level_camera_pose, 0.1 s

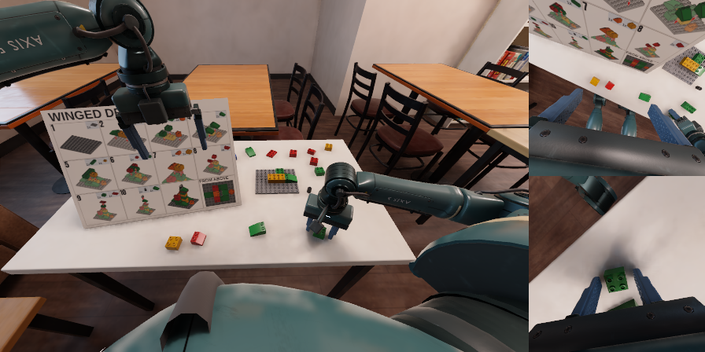R 163 486 279, 0 100 0, -92 0 40, 54. L -193 226 326, 0 100 0, 96 0 28, 110. Base. Head -16 44. Camera 503, 0 69 72, 100 0 0
R541621320500600500408500540054 L452557332500600500596500528110 B500500500 E500500

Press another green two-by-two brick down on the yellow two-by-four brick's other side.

R541621320500600500408500540014
